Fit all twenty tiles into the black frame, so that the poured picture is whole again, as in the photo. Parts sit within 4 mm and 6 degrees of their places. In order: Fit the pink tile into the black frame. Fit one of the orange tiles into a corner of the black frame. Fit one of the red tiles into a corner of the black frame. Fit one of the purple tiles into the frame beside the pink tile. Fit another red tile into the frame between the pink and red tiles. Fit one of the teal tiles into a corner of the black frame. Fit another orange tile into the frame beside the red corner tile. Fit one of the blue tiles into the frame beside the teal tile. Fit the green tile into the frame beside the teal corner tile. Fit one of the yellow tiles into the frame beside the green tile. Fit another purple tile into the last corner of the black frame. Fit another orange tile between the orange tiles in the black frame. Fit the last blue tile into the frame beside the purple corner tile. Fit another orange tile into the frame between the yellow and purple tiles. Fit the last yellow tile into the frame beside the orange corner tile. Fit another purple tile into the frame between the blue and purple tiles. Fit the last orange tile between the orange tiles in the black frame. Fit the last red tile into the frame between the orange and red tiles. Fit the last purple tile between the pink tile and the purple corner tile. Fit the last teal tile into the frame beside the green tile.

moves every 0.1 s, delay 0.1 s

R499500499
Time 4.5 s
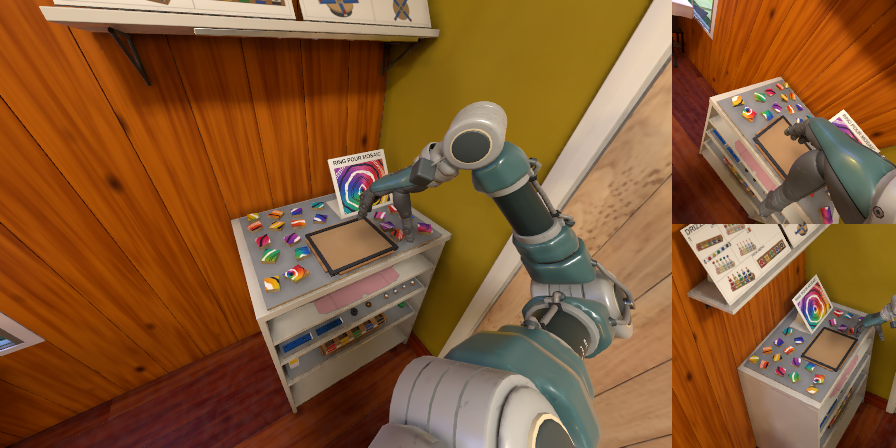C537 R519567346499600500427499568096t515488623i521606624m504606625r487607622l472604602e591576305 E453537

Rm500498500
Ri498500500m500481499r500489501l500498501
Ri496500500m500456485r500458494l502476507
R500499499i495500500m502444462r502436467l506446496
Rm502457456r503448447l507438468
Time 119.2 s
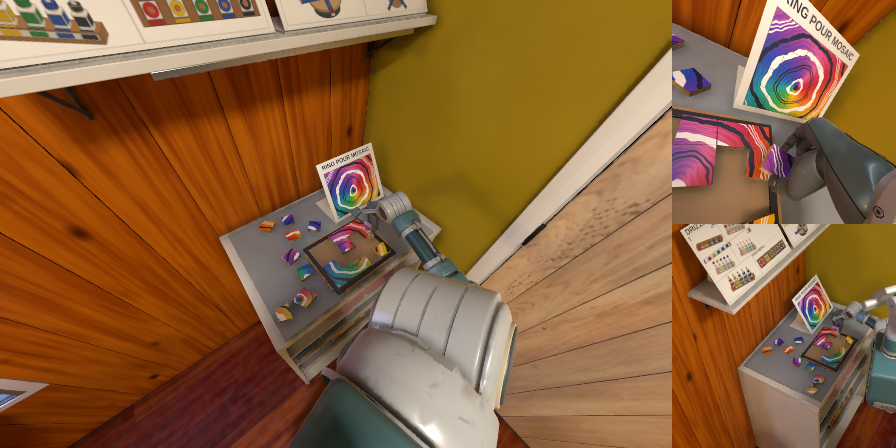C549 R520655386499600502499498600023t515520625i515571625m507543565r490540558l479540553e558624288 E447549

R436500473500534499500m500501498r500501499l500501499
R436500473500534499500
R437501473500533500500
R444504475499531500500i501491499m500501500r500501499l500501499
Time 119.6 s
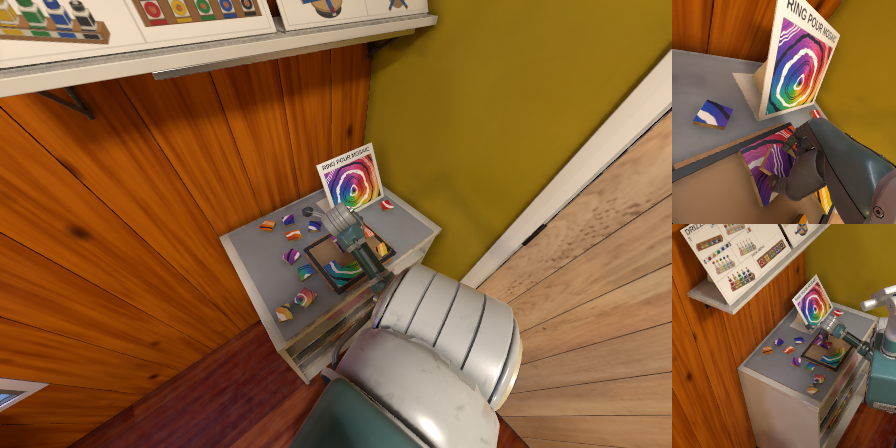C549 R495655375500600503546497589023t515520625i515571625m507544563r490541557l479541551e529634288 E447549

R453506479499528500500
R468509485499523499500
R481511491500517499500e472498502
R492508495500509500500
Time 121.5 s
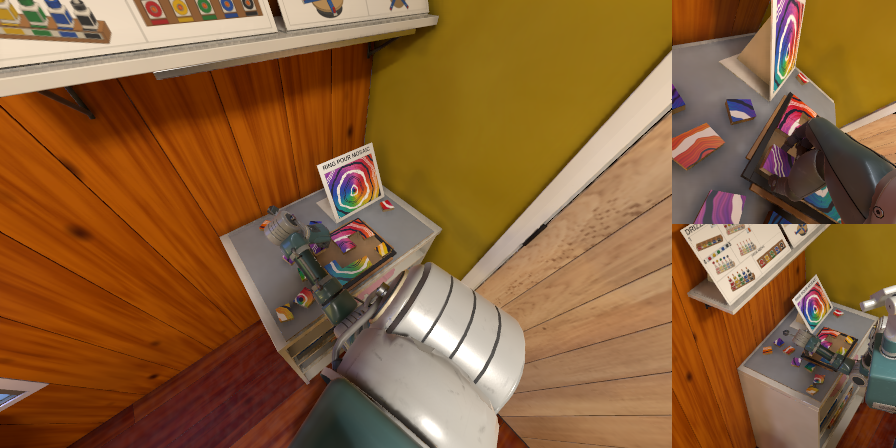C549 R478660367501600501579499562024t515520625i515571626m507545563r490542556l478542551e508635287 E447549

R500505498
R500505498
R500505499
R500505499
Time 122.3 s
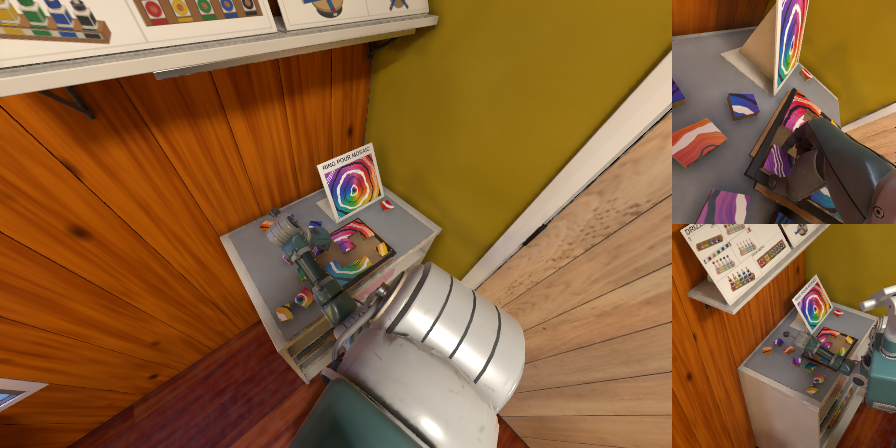C549 R477664367500600500578500562024t515520625i515572626m507545563r490542556l478542551e508635287 E447549

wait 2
Rt500504499i500495499
Rt501500500i500499500
Rt500499500i500501500
Rt500498500i500502500
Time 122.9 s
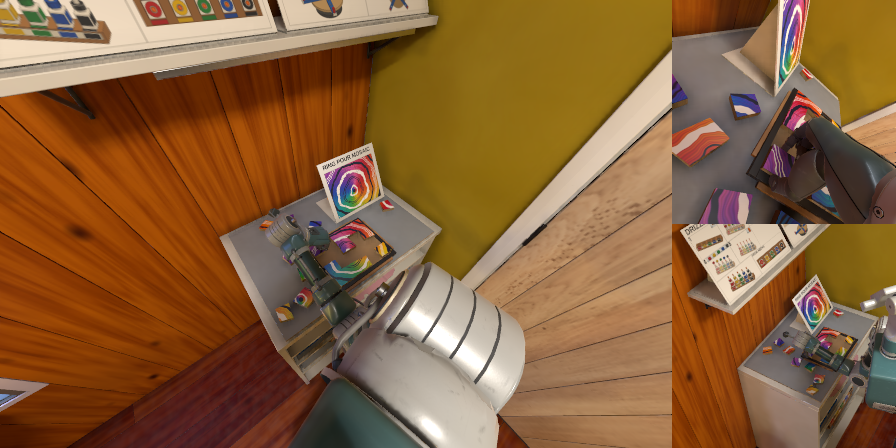C549 R477664367500600500578500562025t515519624i515573626m507545563r490542556l478542551e508635287 E447549

Rt500497500i500502500
Rt500496500i500502500
Rt500491500i500508500m500499504r500499504l500499503
Rt500491500i500507500m500500506
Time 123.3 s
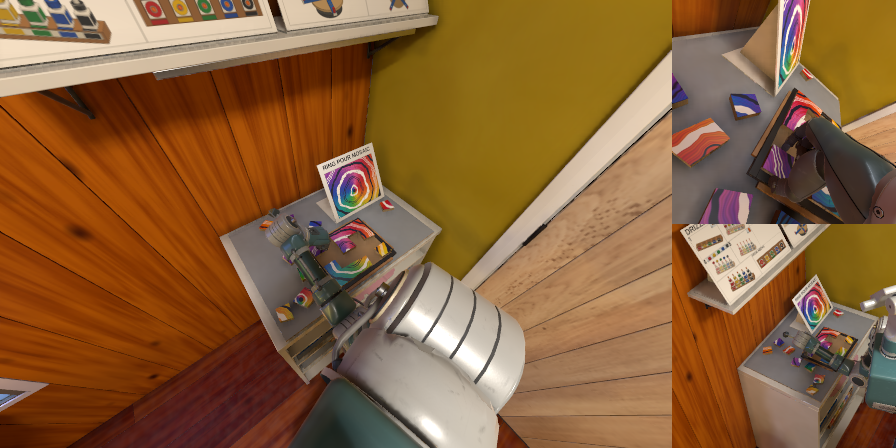C549 R477664367500600500578500562028t515517624i515575626m507545563r490542556l478542551e508635287 E447549

Rt500494500m500500506r500499507l501498506
Rt501500500i500501500m499500506r500499505l500499504
Rt500502500m499499505r500500504l500500503
Rm500499504r500500502l500500502
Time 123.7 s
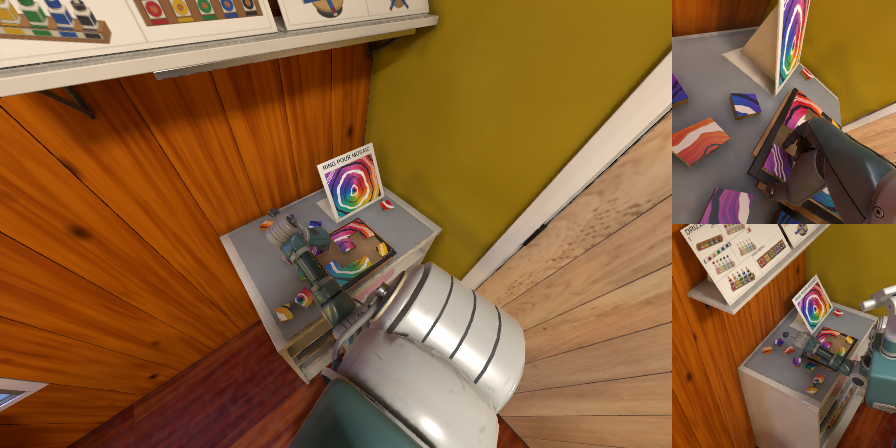C549 R477664367500600500578500562038t515510624i515581626m506544571r490540563l478540557e508635287 E447549

R501495499r500500502
R501489499t500501500m500500501
R498484500500498500500l500500501
R493481503500495500500
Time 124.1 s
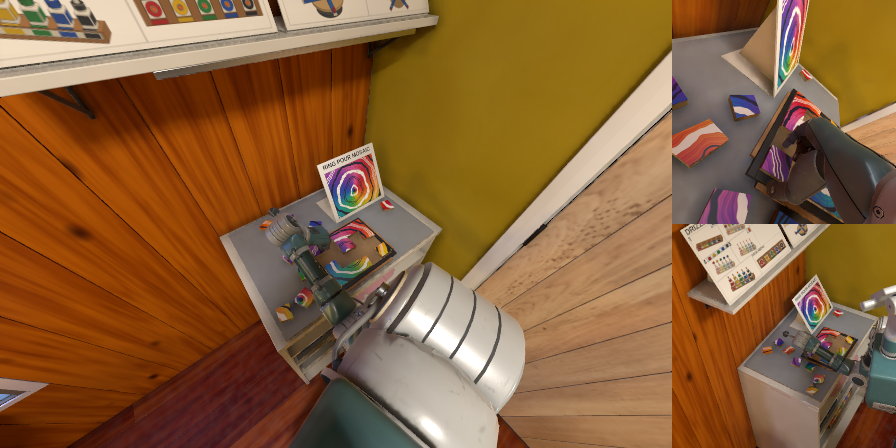C549 R477662367500600500578500562036t515512624i515581626m506544574r490540565l478540558e508635287 E447549

R483482509500491500500
R470487516501488499500l501499501
R459493522501485499500
R453497526500484500500
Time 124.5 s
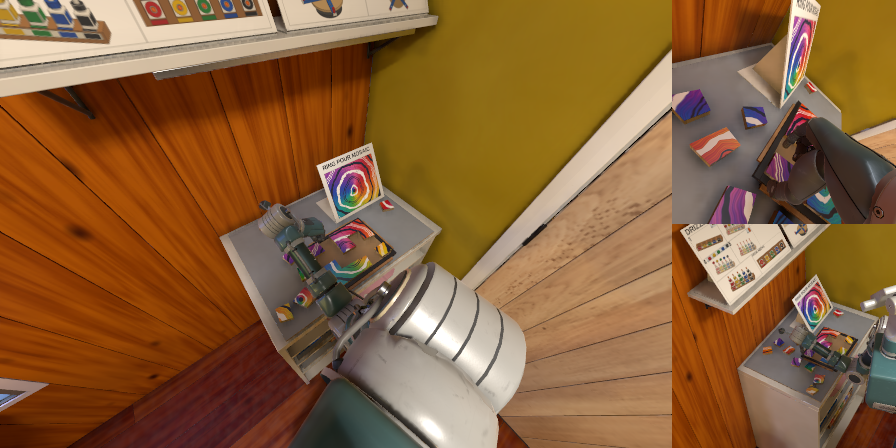C549 R468655372501600501569499573035t515512624i515581626m506544574r490540566l479539559e502632294 E447549

R452498528500484500500e478484527
R451499528501484500500e479481529
R451499528501483501500e482478532
R450500528501483501500e480475530
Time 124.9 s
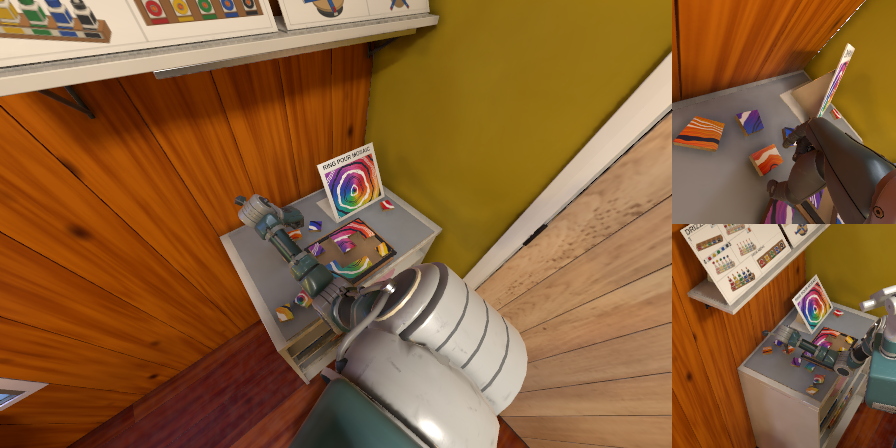C549 R448655384502600501551499586035t515512624i515581626m506544574r490540566l479539560e493624306 E447549

R454503526501484501500e477475525
R460506521501485501500
R471509515501487501500
R482511508501490501500
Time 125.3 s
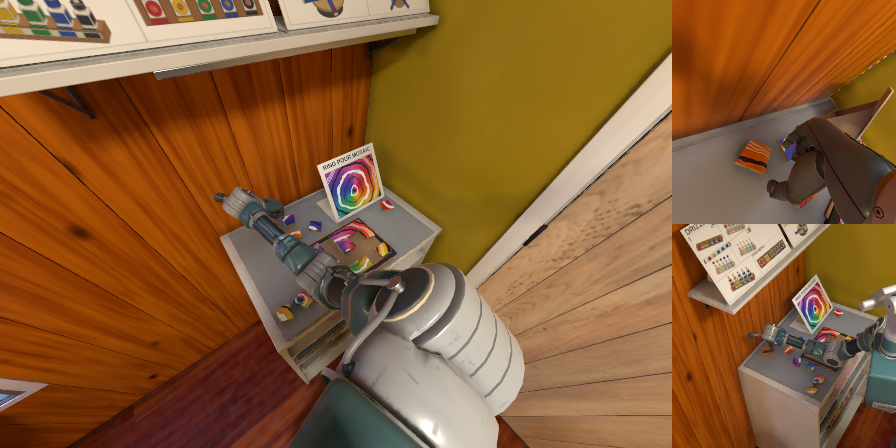C549 R431657394502600501530498595035t515512624i515581626m506544574r490540566l479539560e485615314 E447549

R492510503501494501500
R497505500
R500501499500499500500
hold
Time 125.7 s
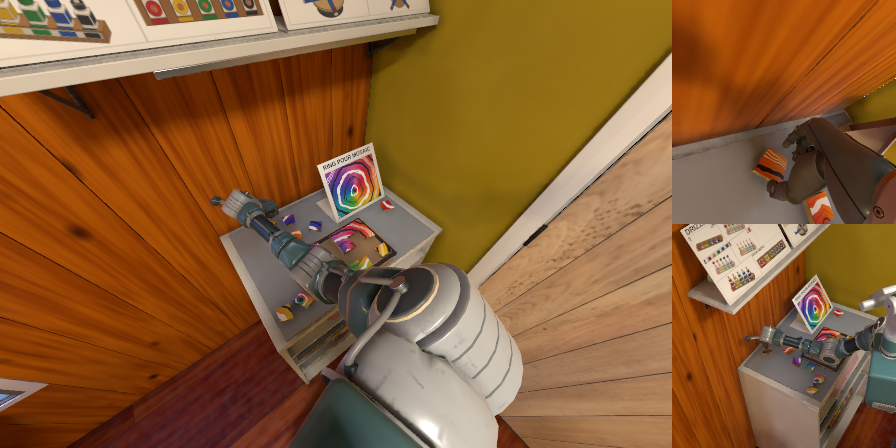C549 R427660396501600502523498597035t515512624i515581626m506544574r490540566l479539560e484614314 E447549

hold
R500506498
R501512498500500501500
R501513498
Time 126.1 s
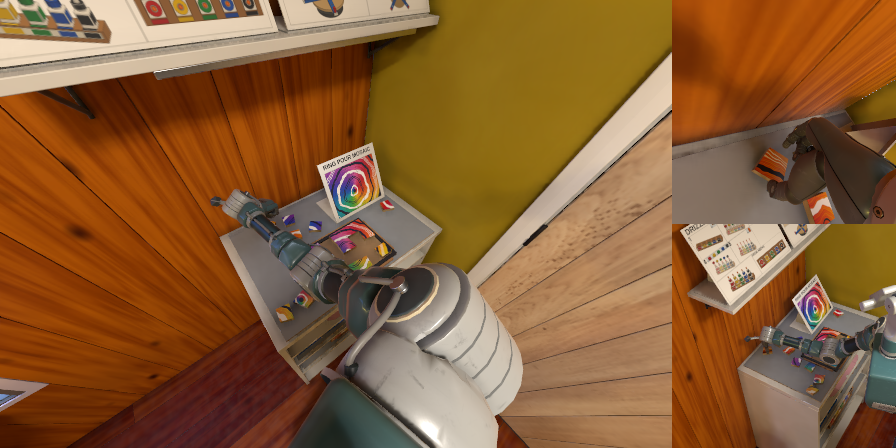C549 R427662396501600501523498597035t515512624i515581626m506544574r490540566l479539560e484614314 E447549

R501509499
hold
hold
R500499498
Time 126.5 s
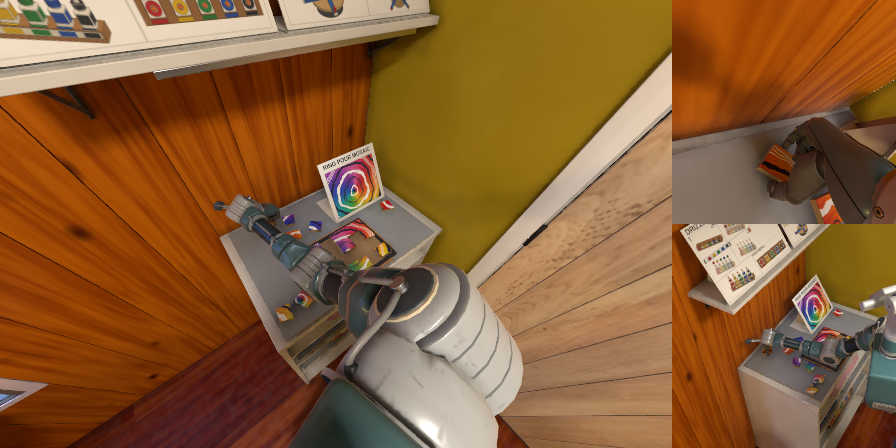C549 R427666396500600501523499597035t515512624i515581626m506544574r490540566l479539560e484615314 E447549

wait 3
Rt500505500i500495499
hold
Ri500495500
Rt500504500i500495500
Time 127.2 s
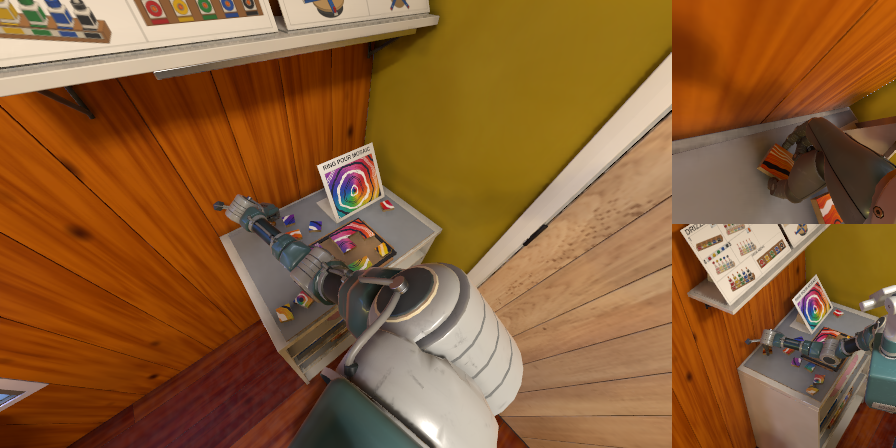C549 R427666396500600501523499597028t515517624i515576625m506544574r490540566l479539560e484615314 E447549

Rt500504500
Rt500499500i500499500
Rt500503500i501496500
Rt500508499i501491499m500500497r500500497l500500498
R501495498t501509499l501500497
R501489498t501510498i501490498m500500497
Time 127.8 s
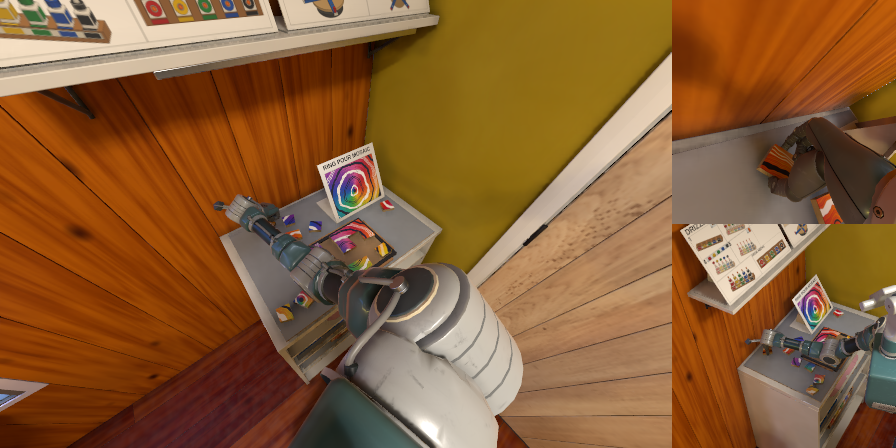C549 R427665396500600501523499597026t515518624i515574626m506544572r490540564l479539558e484615314 E447549

R503482497500502500500m500500497r500500497l501501497
R507478497500504501500m500500497
R519478495501506501500m500500497r500500497l500500498
R536483491501509501500m500500497r500500497l500500498
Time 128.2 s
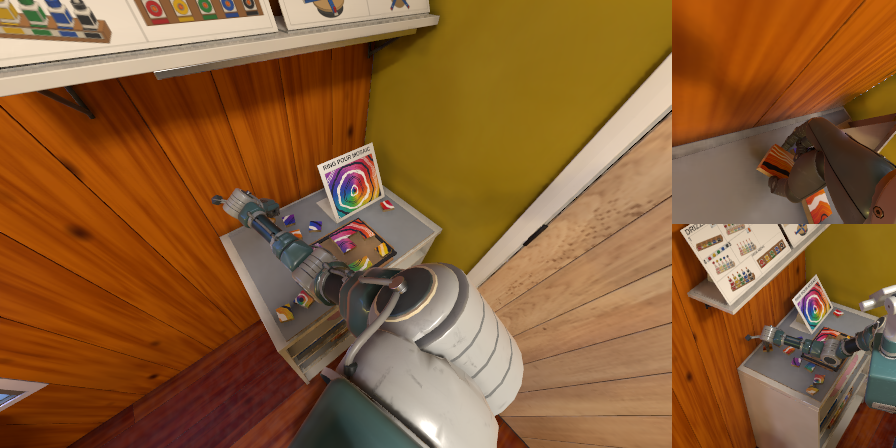C549 R431658395499600502528498596026t515518624i515574625m506544568r491540561l479540555e487616313 E447549

R550489488500510501500
R558495487500511501500m500500497r499501497l500501498
R561499486500511501500
R562500486500512501500e542517487
